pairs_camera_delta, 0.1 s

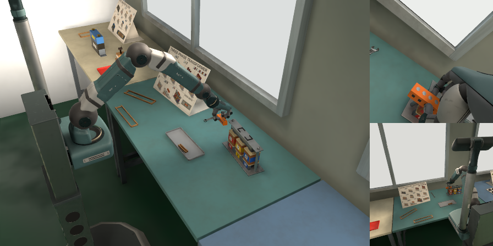R 188 -14 1695, 1 78 62, 96 -19 22, 9, tips 18 30 106, 18 63 108, 7 44 64. Base. Camera 1994, -1 -81 -59

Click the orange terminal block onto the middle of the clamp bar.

position x=+38 y=+3 z=-43 rotation rx=-5.1 ry=-1.6 rz=-3.0 grip=-9 thumb thumb_x=+0 thumb_y=+6 thumb_z=-2 index index_x=+1 index_y=-5 index_z=-2 middle middle_x=+0 middle_y=+0 middle_z=+0 | base forward=+0 left=+0 turn_left=+0.0
